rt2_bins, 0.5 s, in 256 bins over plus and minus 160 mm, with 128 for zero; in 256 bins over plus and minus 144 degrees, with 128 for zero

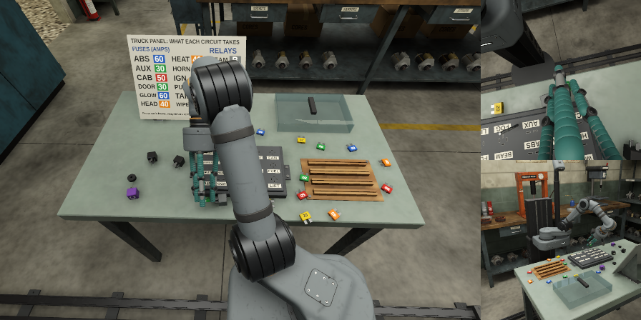R 300 282 69, -70 -3 -71, -38 86 34, 34. Base. Head 2 54. Camera 13 172 646, 59 2 -81, 3 -100 0

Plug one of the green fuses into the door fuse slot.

0 131 130 121 128 128 127 192 128 128 128 128 128
